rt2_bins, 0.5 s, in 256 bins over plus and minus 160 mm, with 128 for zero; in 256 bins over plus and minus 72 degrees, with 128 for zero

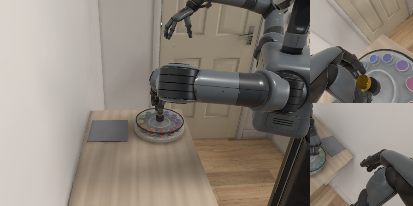R 492 -340 368, 1 1 -100, 82 57 1, 96, tips 17 -13 122, 29 106 123, 6 107 125, -18 107 121. L 495 -53 95, 3 2 -100, -32 95 1, 38, tips 17 -20 123, 26 -74 124, 6 -74 124, -13 -40 66. Base. Camera 234 920 666, 25 -85 -47, -95 -30 4

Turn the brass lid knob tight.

0 128 128 128 128 128 128 0 128 128 128 128 128 128 128 128 128 128 128 128 128 126 129 127 128 213 154 128 128 128 128 128 128 128 128 128 128 128 128 128 128 128
